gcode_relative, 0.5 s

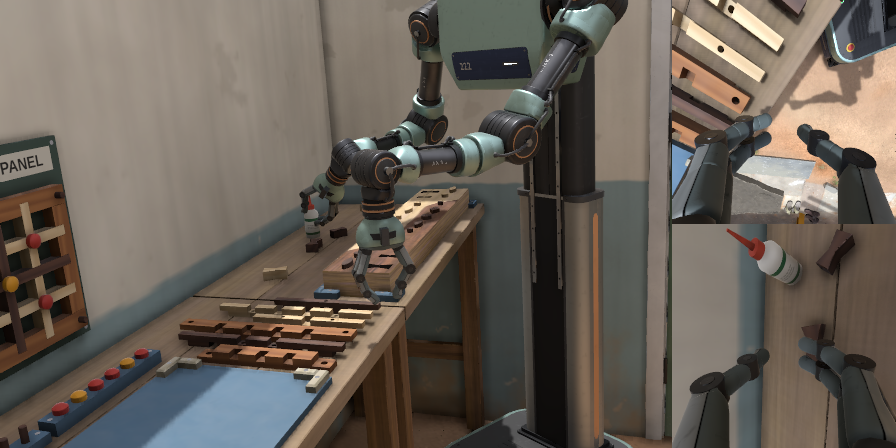R 330 -496 106, 13 -67 -73, -50 59 -63, 31, tips 0 -25 145, 12 24 147, -12 24 147. L 587 148 96, 1 0 -100, -91 42 0, 27, tips 0 23 145, 12 -21 146, -12 -21 147. Base. Camera 1334 1134 534, -54 -81 -23, -82 57 -9

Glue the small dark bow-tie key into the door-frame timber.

T1 G91 G1 X101.5 Y65.4 Z-23.8 A25.4 B-4.0 C-31.8 S31.6
T2 G91 G1 X0.0 Y0.0 Z0.0 A0.0 B0.0 C0.0 S27.8
